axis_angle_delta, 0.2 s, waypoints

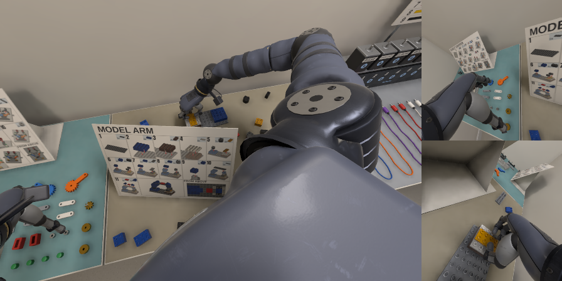R 472 -320 48, 1 0 -100, 43 90 0, 10, tips 18 29 106, 18 65 108, 7 43 71, -10 41 61, -22 39 56. L 404 177 250, 0 0 -100, -100 0 0, 96, tips 15 12 123, 21 -106 124, 4 -106 125, -13 -107 122, -28 -104 102. Base. Head -46 62. Camera 95 -47 686, 32 -34 -88, -72 -69 0

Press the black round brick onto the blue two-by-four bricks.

right position: 0.0 -0.1 2.0; gripper: 1.1; thumb: -0.1 -0.1 0.1; index: 0.0 0.0 0.0; middle: 0.0 0.0 0.2; ring: 0.0 -0.2 0.3; little: 0.1 0.0 0.4
left position: 0.0 0.0 0.0
base: 0.0 0.0 0.0
